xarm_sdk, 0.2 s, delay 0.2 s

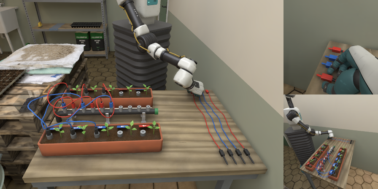R 468 -23 15, -46 35 -82, 61 79 0, 9, tips 15 30 124, 15 63 125, 6 43 74, -10 40 66, -21 39 59. Base. Camera 1002 -859 586, -65 54 -53, 64 77 1
arm.set_servo_cartesian([468.0, -23.5, 14.7, 179.9, -35.3, 142.5])
arm.set_gripper_position(76)
arm.move_thumb(15.2, 29.7, 124.5)
arm.move_index(15.5, 63.3, 125.3)
arm.move_middle(6.1, 43.4, 74.0)
arm.move_ring(-9.9, 39.8, 65.9)
arm.move_little(-21.0, 39.3, 59.3)
base.move(0.0, 0.0, 0.0)

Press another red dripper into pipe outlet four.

arm.set_servo_cartesian([467.6, -23.5, 13.8, 179.9, -35.3, 142.5])
arm.set_gripper_position(10)
arm.move_thumb(14.4, 34.8, 124.4)
arm.move_index(15.4, 58.5, 125.3)
arm.move_middle(5.7, 43.6, 73.7)
arm.move_little(-21.6, 39.3, 59.4)
base.move(0.1, 0.1, 0.0)
